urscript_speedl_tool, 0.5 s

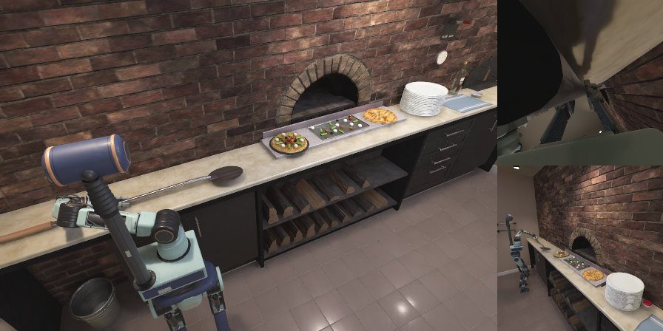R -747 1028 1086, 78 45 44, -40 -19 90, 22. Base. Camera 1030, -3 60 80, 100 5 0

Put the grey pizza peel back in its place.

speedl(in_tool([0.009, -0.004, 0.006, 0.15, 0.01, -0.29]), a=5)
rq_move(187)
set_base([0.000, 0.000, 0.000])
